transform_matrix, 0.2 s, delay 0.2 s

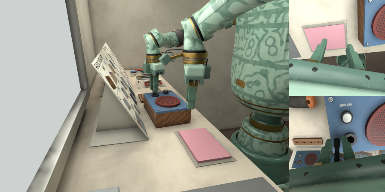R 491 -95 895, 0 0 -100, -34 94 0, 24. L 401 158 934, 1 -1 -100, -21 -98 0, 46. Base. Camera 556 629 1145, -3 -93 -37, -100 4 -3
right matrix: -0.941 -0.338 -0.002 0.491 -0.338 0.941 0.000 -0.095 0.002 0.001 -1.000 0.895; gripper: 0.024
left matrix: 0.977 -0.212 0.006 0.401 -0.212 -0.977 -0.005 0.158 0.007 0.004 -1.000 0.934; gripper: 0.046
base: 0.000 0.000 0.000

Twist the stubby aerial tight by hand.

right matrix: -0.805 -0.593 -0.002 0.491 -0.593 0.805 0.005 -0.096 -0.001 0.005 -1.000 0.895
